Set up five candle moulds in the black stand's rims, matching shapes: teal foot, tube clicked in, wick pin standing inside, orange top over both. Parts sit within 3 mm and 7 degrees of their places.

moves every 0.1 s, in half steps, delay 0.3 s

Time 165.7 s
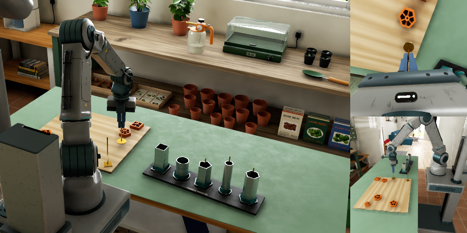C530 R460733640500600501600500500003e432617575

R581450440
R584462437
R585470435497500501500e520490467
R587474434e519492475
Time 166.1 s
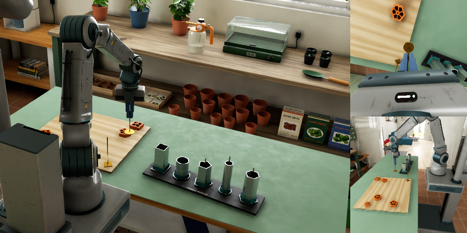C530 R472718631500600501600500500003e438611563

R586476436
R587476434
R587476434
R589478435
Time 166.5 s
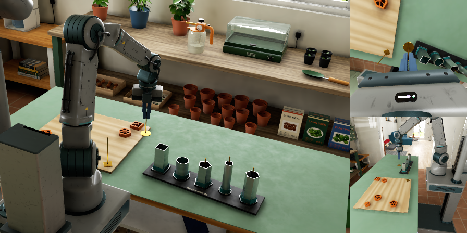C530 R489712617499600501600501500003e442609557

R587486434
R581502438
R572518445
R553540459
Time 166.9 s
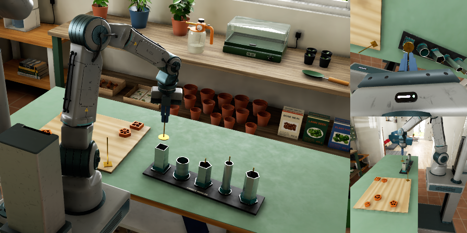C530 R507708604499600501600501500003e447609555

R537554474
R518552488
R506538496
R501520498
